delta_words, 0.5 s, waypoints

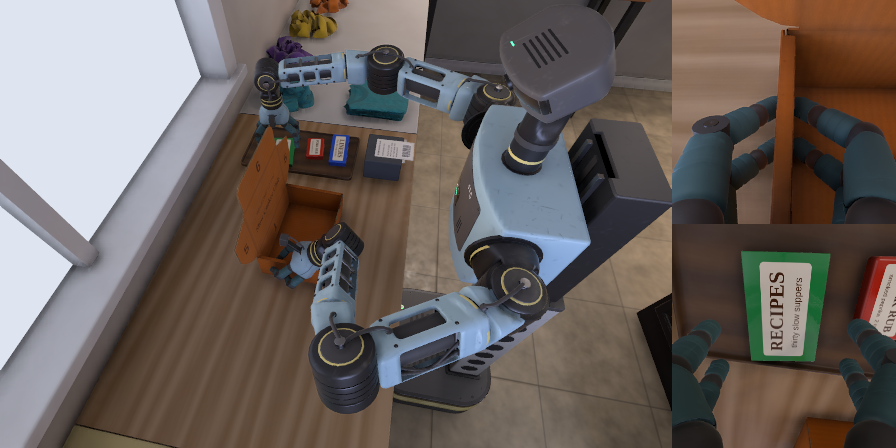R -182 774 859, 1 100 0, 100 -1 -1, 98, tips 19 -57 131, 19 57 131, -19 57 131, -19 -57 131. L -144 808 426, -70 71 9, 18 6 98, 2, tips 19 12 129, 19 -7 130, -19 -7 125, -19 12 127. Base. Camera 846, -1 82 57, 100 1 0

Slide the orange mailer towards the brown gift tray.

R down 1 tipaway 0 open 1t500500500i500500500m500501500r500500500 L left 1 down 3 near 1 tipleft 1 close 2t501475484i500539466m500524483r500471481 B499501500
